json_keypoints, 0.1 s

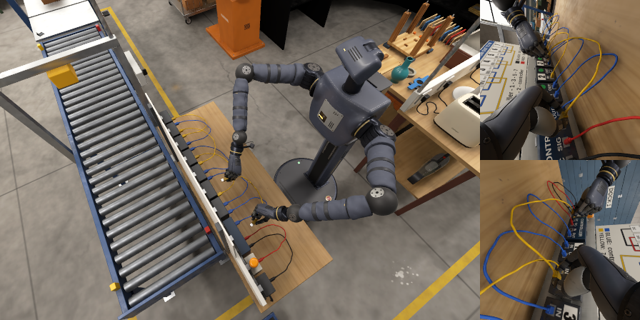R 655 -69 117, 64 -9 -76, 15 99 1, 3, tips 15 35 124, 16 61 126, 7 45 62, -10 43 56, -22 42 50. L 652 192 117, 63 6 -77, -15 99 -4, 1, tips 15 -36 124, 16 -58 125, 7 -46 62, -10 -43 56, -22 -42 51. Base. Camera 850 426 1227, -24 -43 -87, -86 51 -2
{"right": {"points": [578.7, -58.2, 208.3, 653.7, -80.4, 116.5, 657.1, -58.1, 116.7], "thumb": [15.0, 35.4, 124.1], "index": [15.7, 60.7, 126.1], "middle": [6.7, 45.2, 62.5], "ring": [-10.0, 43.2, 56.2], "little": [-22.1, 41.9, 50.5]}, "left": {"points": [575.5, 184.7, 210.0, 650.0, 202.8, 117.0, 653.2, 181.8, 118.0], "thumb": [15.2, -35.5, 124.1], "index": [15.8, -58.1, 125.3], "middle": [6.9, -45.5, 62.5], "ring": [-10.5, -42.7, 55.9], "little": [-22.3, -42.2, 50.9]}, "base": [0.0, 0.0, 0.000]}

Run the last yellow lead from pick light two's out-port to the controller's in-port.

{"right": {"points": [586.2, -64.6, 200.3, 662.3, -79.4, 108.2, 664.0, -59.4, 108.6], "thumb": [16.0, 44.4, 121.2], "index": [16.7, 50.7, 123.1], "middle": [6.7, 45.4, 63.2], "ring": [-10.0, 43.2, 55.2], "little": [-21.7, 41.9, 50.4]}, "left": {"points": [580.6, 189.4, 202.7, 656.4, 200.8, 109.8, 658.1, 180.9, 110.8], "thumb": [16.2, -42.5, 122.1], "index": [16.8, -52.1, 123.3], "middle": [6.8, -45.5, 62.4], "ring": [-10.7, -42.8, 55.8], "little": [-21.8, -42.3, 50.7]}, "base": [-0.1, 0.0, 0.000]}
